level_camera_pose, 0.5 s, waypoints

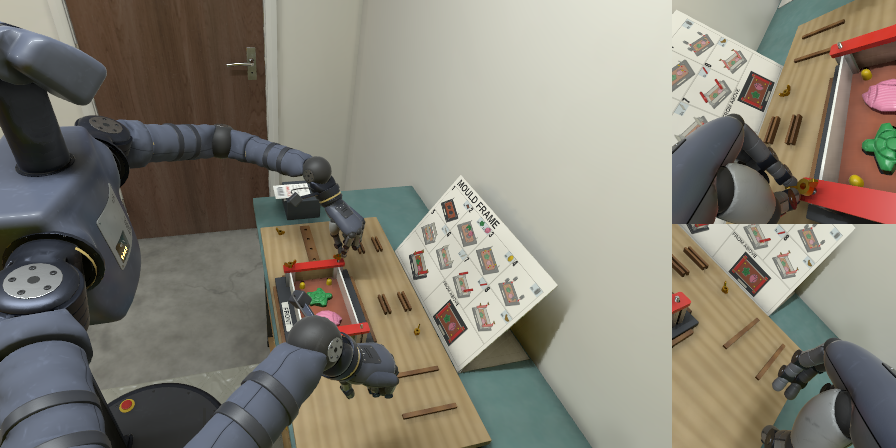R 94 662 397, 0 100 0, 90 0 43, 33, tips 15 23 124, 24 71 125, 6 71 126, -10 40 66, -21 39 59. L 72 729 813, 5 100 -4, -78 6 62, 0, tips 14 -37 124, 17 -49 125, 6 -43 70, -10 -40 63, -19 -36 59. Base. Camera 847, 4 62 79, 100 -7 0
R523666349500600500590500543033t500500500i500500500m500500500r500500500l500500500 L518682453505600496422506562000t500500500i500500500m500500500r500500500l500500500 B500500500

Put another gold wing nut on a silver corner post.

R523666349501600500590500543034 L518684453505600496422506562001t503484494i502512495l501500500
